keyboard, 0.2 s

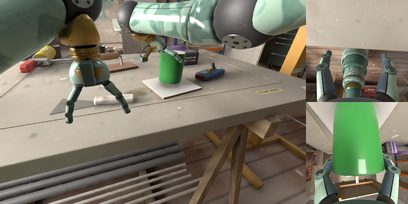R 60 111 469, 65 64 41, -53 0 85, 71, tips 0 -40 97, 0 42 97. L -96 150 214, 0 100 0, 95 0 31, 83, tips 0 50 96, 0 -49 97. Head -18 30. Camera 208, 0 50 86, 100 0 0

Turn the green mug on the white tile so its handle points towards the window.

R> x15
